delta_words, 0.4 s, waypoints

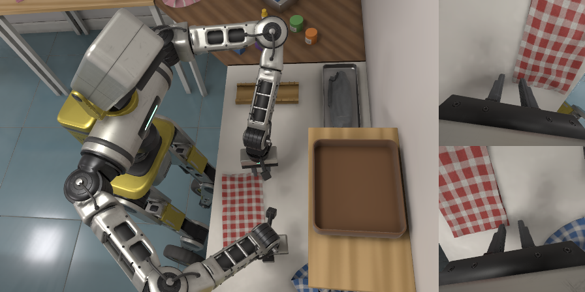R -59 1193 260, 0 100 7, 100 0 1, 27. L -70 1189 515, 0 100 -7, -100 0 -1, 31. Base. Camera 1222, -15 88 46, 98 17 0

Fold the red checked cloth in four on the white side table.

R right 2 up 31 away 1 tipaway 0 open 3 L right 4 up 28 away 4 tipaway 0 open 3
